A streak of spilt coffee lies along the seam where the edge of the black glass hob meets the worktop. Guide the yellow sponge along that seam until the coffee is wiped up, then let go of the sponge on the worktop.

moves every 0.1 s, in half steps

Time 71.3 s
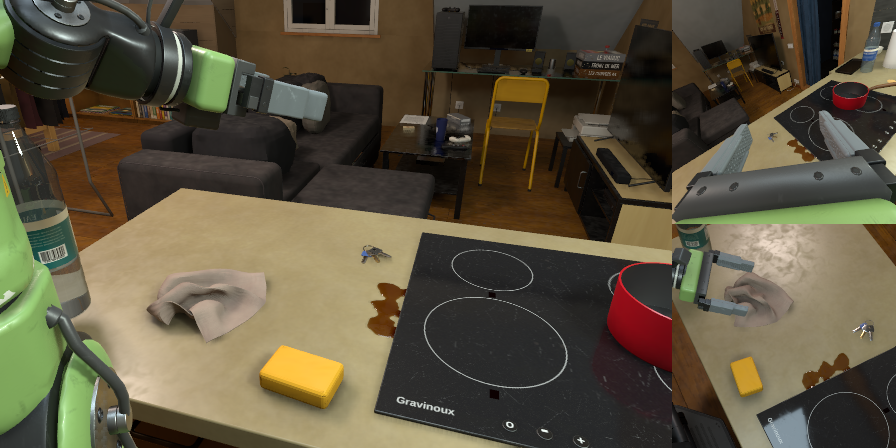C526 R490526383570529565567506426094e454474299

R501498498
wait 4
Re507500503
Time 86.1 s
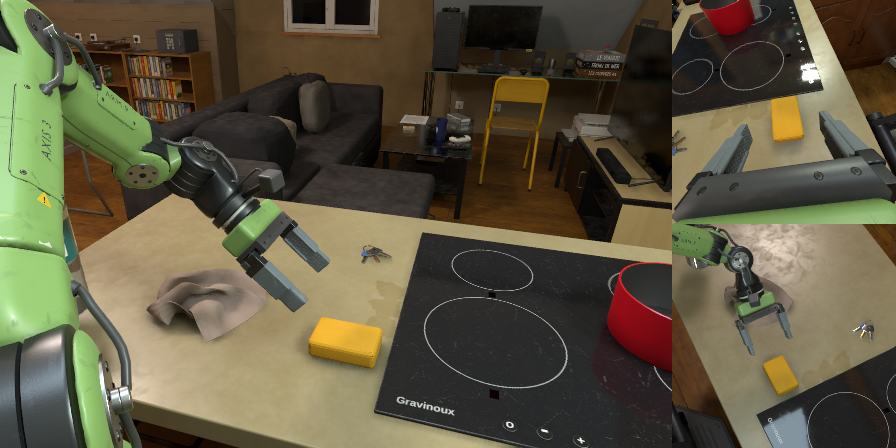C526 R495593391572567480473500404094e430514359

hold
hold
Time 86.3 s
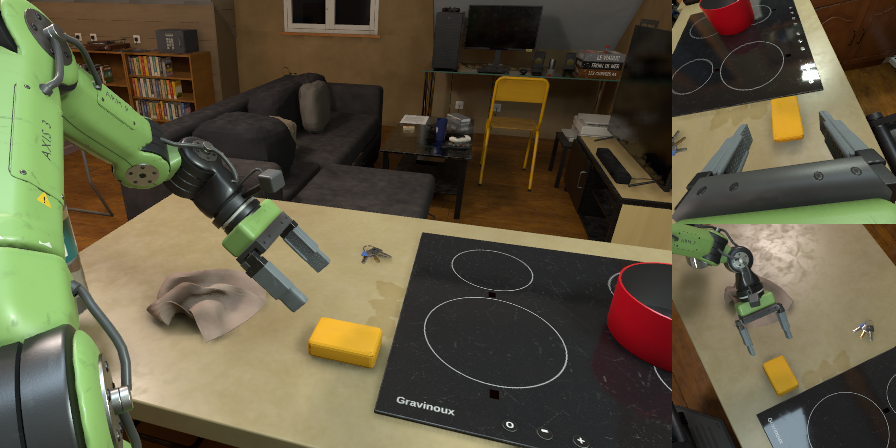C526 R495593391572567480473500404094e430514359

hold
hold
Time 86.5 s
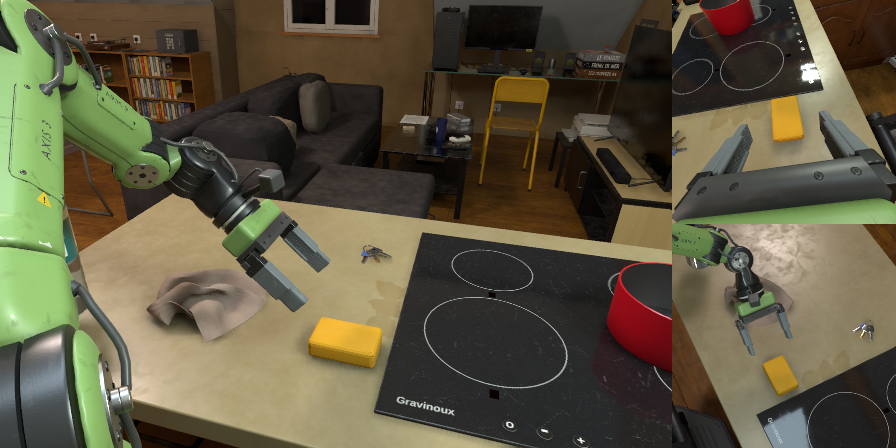C526 R495593391572567480473500404094e430514359

hold
hold
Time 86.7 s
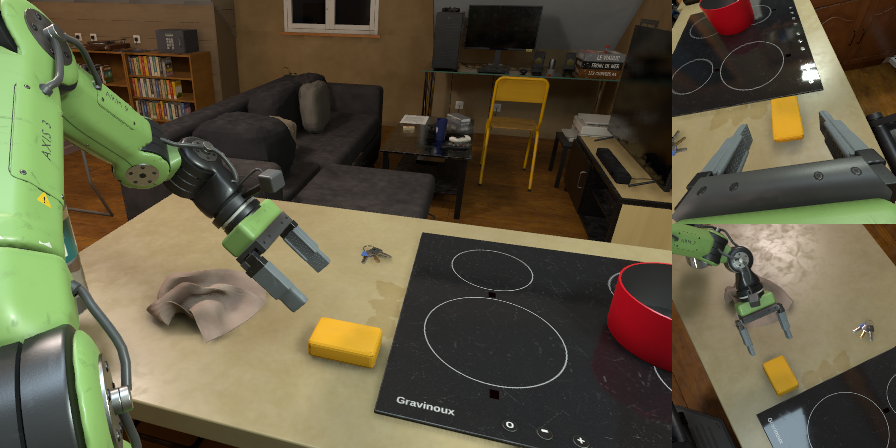C526 R495593391572567480473500404094e430514359

done
